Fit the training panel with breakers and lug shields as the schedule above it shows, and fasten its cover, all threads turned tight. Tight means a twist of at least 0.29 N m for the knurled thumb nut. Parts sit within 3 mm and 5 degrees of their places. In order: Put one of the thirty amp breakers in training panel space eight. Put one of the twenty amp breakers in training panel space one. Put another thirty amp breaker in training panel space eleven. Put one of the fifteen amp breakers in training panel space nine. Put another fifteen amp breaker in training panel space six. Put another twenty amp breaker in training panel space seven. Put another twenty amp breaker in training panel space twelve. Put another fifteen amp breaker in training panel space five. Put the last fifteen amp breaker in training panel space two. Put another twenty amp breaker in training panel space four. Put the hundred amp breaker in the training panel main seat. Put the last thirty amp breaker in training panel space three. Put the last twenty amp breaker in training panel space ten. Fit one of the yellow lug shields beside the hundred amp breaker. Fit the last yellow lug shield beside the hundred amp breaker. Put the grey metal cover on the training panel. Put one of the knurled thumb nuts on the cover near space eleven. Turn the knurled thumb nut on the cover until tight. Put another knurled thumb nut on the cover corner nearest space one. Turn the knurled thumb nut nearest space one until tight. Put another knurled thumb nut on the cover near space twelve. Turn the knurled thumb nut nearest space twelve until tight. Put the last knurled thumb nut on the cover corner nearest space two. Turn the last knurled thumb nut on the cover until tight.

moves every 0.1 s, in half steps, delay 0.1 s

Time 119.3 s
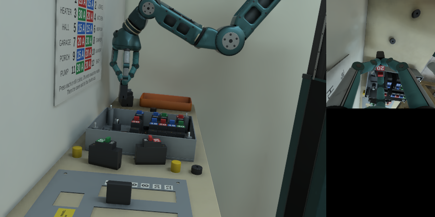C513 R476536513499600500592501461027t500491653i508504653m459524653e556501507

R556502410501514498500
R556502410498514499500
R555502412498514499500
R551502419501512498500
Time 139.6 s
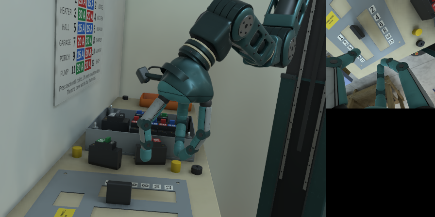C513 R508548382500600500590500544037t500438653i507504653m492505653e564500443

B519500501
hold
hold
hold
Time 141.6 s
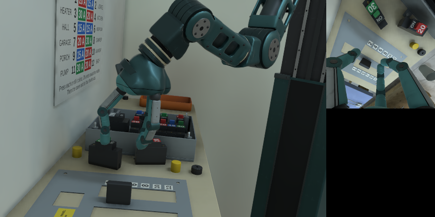C513 R492549401499600500600501502037t500438653i507504653m492505653e557502447

R462506559500534500500
R464506557499534502500
R466506554501532503500
R474504540502524501500
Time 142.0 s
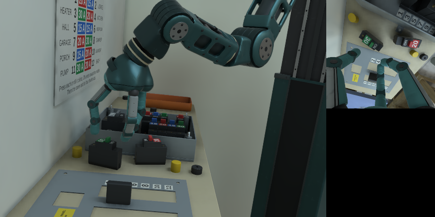C513 R484551413498600500597502477037t500438653i507504653m492505653e553502450

R482502526500516500500
R490500513500508500500
hold
R500500500
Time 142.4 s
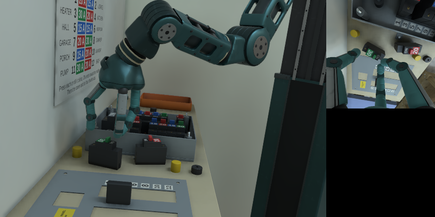C513 R481551417498600500595502469037t500438653i507504653m492505653e552501450

hold
hold
R500516500502500501500
R500532500
R500536500
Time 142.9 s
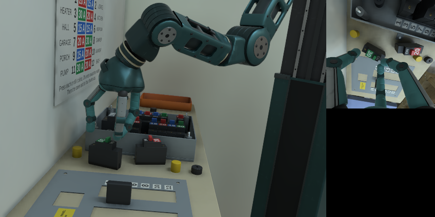C513 R481555417498600501595503469037t500438653i507504653m492505653e552502450

R497530501
R496516502
R497504501
hold
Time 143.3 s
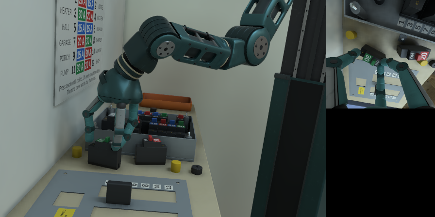C513 R481558417498600501595503469037t500438653i507504653m492504653e552501450

Rm501499499
Rt500514500i499500499
Rt500522500
hold
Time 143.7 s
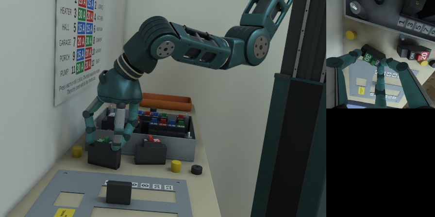C513 R481558417498600501595503469029t500449653i507504652m493504652e552501450

Rt500514499
Rt500520497
Rt500526494i498499500m501499500
Rt500531491i497498499m502499500
Rt500533490i496497499
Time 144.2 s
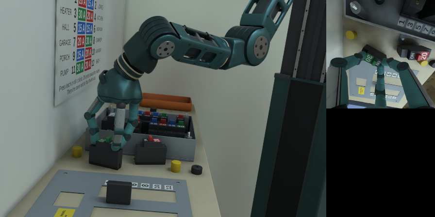C513 R481558417498600501595503469027t500453653i508505653m492505653e552501450

Rt500534490i494497499m504498499
Rt500534489i493496497m505497498
hold
hold
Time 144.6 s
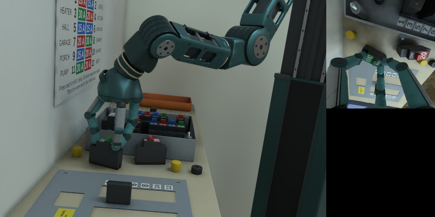C513 R481558417498600501595502469027t500454653i508505654m492505654e552501450

R500484500
R500460500
R500436500496502507500
R502424501492504514500
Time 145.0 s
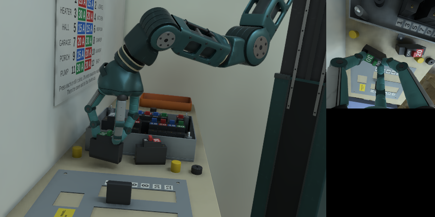C513 R480551417496600500595504469027t500454653i509505654m492505654e552502451

R503434502488504521500
R503452502486504524500
R502462501484506528500
R502464501484506528500
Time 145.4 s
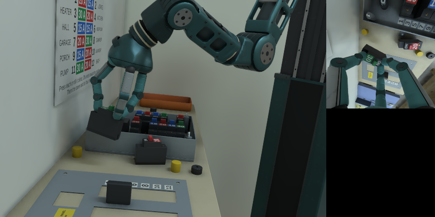C513 R481539417478597490592517464027t500454653i509505654m492505654e559506455

R502464501482504526500
R503464502482504526500
R503464502482504526500
R503466502480510523500
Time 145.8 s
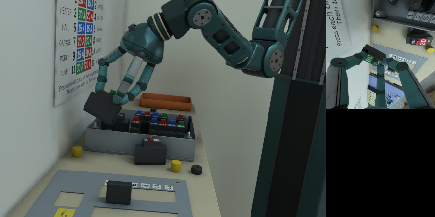C513 R481531417459589478586529458027t500454653i509505654m492505654e567510461

R502480501466538510500
R501496498450568498500
R500502500441580490500
R500500500435580487500
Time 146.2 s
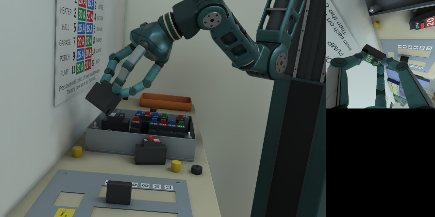C513 R481528417446579470559510420027t500454653i509505654m492505654e568510460

R500500500432578485500
R501500503430576484500
R501500503427572482500
R500500500425570481500
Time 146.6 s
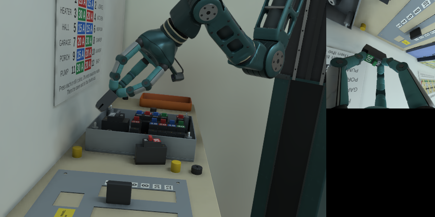C513 R481528417436568464506459409027t500454653i509505654m492505654e565509459

R499500502427568478500
R499500502428566473500
R500498500428564469500
R500498500429562463500
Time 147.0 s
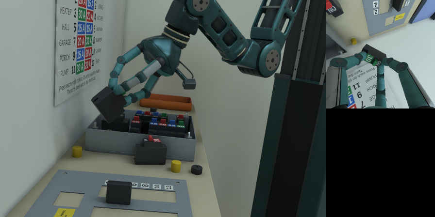C513 R481528417430561463457423453027t500454653i509505654m492505654e563509462

R499498502432562457500
R499498502436564455500
R500498500438566452500
R501498498442568449500
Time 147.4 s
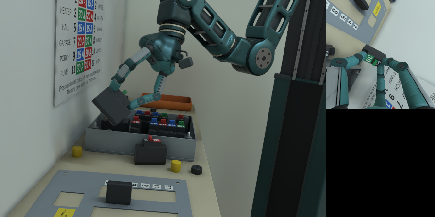C513 R480528417434567465426436518027t500454653i509505654m492505654e560508464

R499498497445570448500
R500500500448572450500
R500498500450574451500
R500498500452578451500
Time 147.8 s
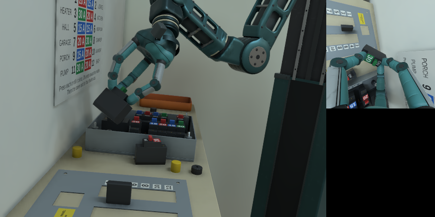C513 R480528417444577470436482575027t500454653i509505654m492505654e559508467

R500498500456582453500
R504500505463578457500
R513504533480552463500
R522512569498524468500
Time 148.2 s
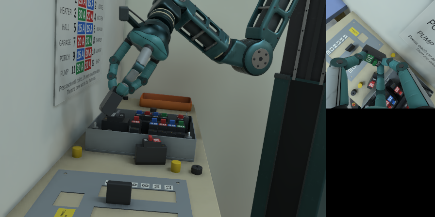C513 R482529420457587476483518597027t500454653i509505654m492505654e561509468

R526514590508512470500
R528516594514510469500
R529516596514510469500
R530516595514510469500
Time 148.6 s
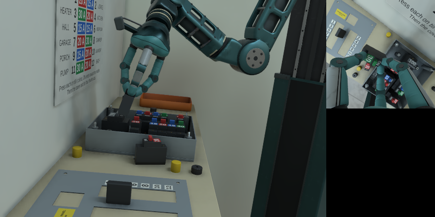C513 R488532440476596486496513599027t500454653i509505654m492505654e560509473

R529516592514510469500
R526514585515508471500
R519510565512506477500
R514506543507504484500
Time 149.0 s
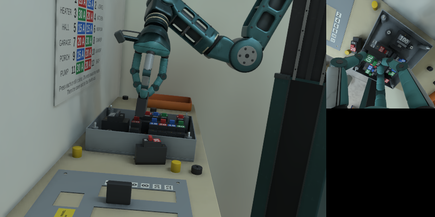C513 R494536458495600496504504600027t500454653i509505654m492505654e557508477

R507504523505502491500
R504502509
R501500503
hold
